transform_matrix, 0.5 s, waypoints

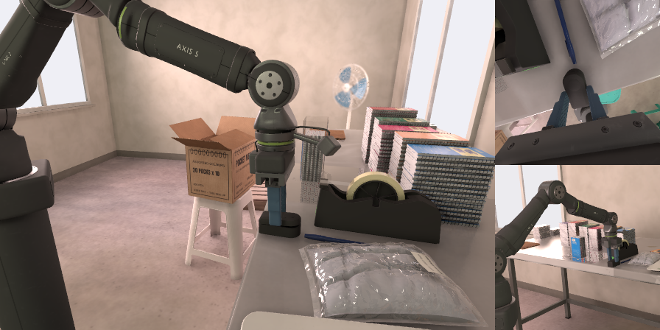R 582 461 39, 5 4 -100, 64 -77 0, 35. Camera 933 161 275, -79 53 -30, 55 83 0
matrix: 0.771 0.635 0.046 0.582 0.634 -0.772 0.038 0.461 0.060 0.000 -0.998 0.039; gripper: 0.035

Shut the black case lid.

matrix: 0.772 0.635 -0.004 0.583 0.635 -0.772 0.000 0.462 -0.003 -0.003 -1.000 0.033; gripper: 0.056
